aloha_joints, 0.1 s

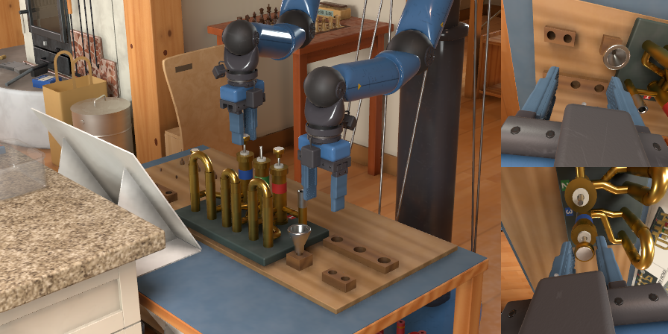R joints -25 28 78 0 -106 -71, 548 1 208, 0 0 -100, 99 11 0, 30. L joints 10 31 67 0 -97 -10, 611 308 174, 0 0 -100, 0 -100 0, 64. Torso joints 750. Base. Camera 1667 1336 829, -60 -71 -37, -75 66 -3
[0.175, 0.539, 1.163, 0.004, -1.698, -0.177, 0.69, -0.435, 0.483, 1.364, -0.003, -1.851, -1.245, 0.32, 0.750, 0.000, 0.000, 0.000]

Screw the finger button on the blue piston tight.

[0.175, 0.540, 1.163, 0.004, -1.698, -0.177, 0.69, -0.436, 0.484, 1.362, -0.004, -1.849, -1.663, 0.32, 0.750, 0.000, 0.000, 0.000]
